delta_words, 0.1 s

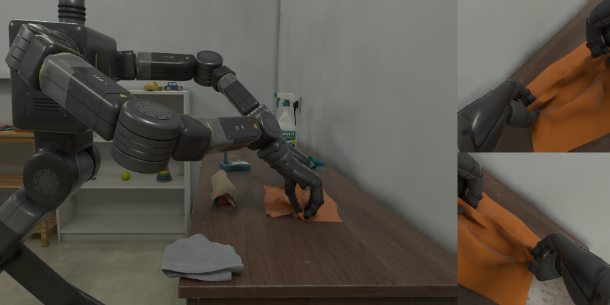R 178 294 836, 2 100 5, 100 -2 0, 0, tips 16 40 123, 21 56 124, 4 55 124, -13 52 122, -28 54 109. L 195 294 1026, 1 100 -5, -99 2 16, 0, tips 16 -41 123, 21 -56 125, 4 -55 124, -12 -52 121, -28 -54 109. Base. Camera 1108, 0 18 98, 100 -1 0

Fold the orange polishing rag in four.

R left 2 down 3 near 2 tipleft 1 close 1t501514495i500492497m500496499r500500500l500501500 L left 2 down 5 away 1 ccw 1 tipleft 1t501486494i500509497m500503500r500501500l500500500
